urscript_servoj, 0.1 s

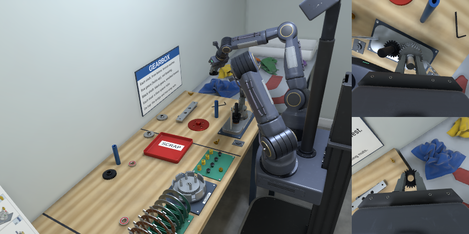R joints 14 21 20 86 -54 53 -128, 585 -341 188, 49 -27 -83, -49 -87 0, 25. L joints -41 43 26 94 -41 71 -75, 335 -126 102, 20 8 -98, 36 -93 0, 24. Torso joints 454. Base. Camera -96 1165 860, 47 -71 -52, -86 -51 -9
servoj([0.2492, 0.3583, 0.3417, 1.5069, -0.9480, 0.9305, -2.2345]) # right
rq_move(197) # right
servoj([-0.7207, 0.7573, 0.4479, 1.6368, -0.7203, 1.2316, -1.3136]) # left
rq_move(198) # left
set_torso([0.454])
set_base([0.000, 0.000, 0.0000])

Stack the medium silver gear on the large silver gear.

servoj([0.2489, 0.3570, 0.3419, 1.5078, -0.9482, 0.9305, -2.2339]) # right
rq_move(252) # right
servoj([-0.7203, 0.7693, 0.4407, 1.6571, -0.7316, 1.2023, -1.2975]) # left
rq_move(252) # left
set_base([0.000, 0.000, -0.0001])
